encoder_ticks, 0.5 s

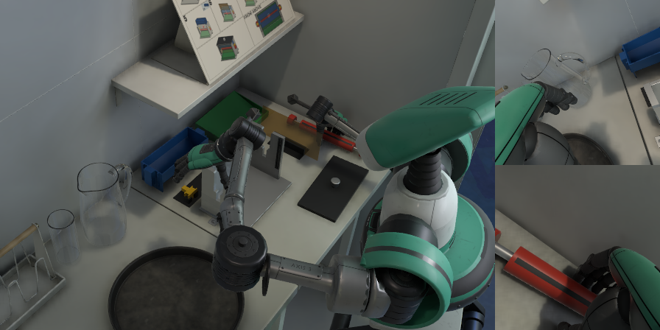R joints -1 30 24 105 -8 -104 82, 334 -576 18, -1 -5 -100, -26 -96 5, 51, tips 15 14 124, 21 80 125, 4 80 125, -12 81 122, -28 84 109. L joints 103 18 -88 96 -121 85 -101, 536 -49 237, 0 0 -100, -100 0 0, 96, tips 15 12 123, 21 -106 124, 4 -106 125, -13 -107 122, -28 -104 102. Torso joints 231. Base. Camera 130 990 1360, 20 -69 -69, -94 -33 6
2036,2392,2318,3243,1952,862,2979,51,15,14,124,21,80,125,4,80,125,-12,81,122,-28,84,109,3221,2248,1041,3137,670,3016,900,96,15,12,123,21,-106,124,4,-106,125,-13,-107,122,-28,-104,102,231,0,0,2048

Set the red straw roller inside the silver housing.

2034,2394,2319,3240,1947,870,2981,37,15,22,125,21,72,126,4,74,125,-12,73,122,-28,74,109,3221,2248,1041,3136,670,3016,900,96,15,12,123,21,-106,124,4,-106,125,-13,-107,122,-28,-104,102,231,0,0,2048
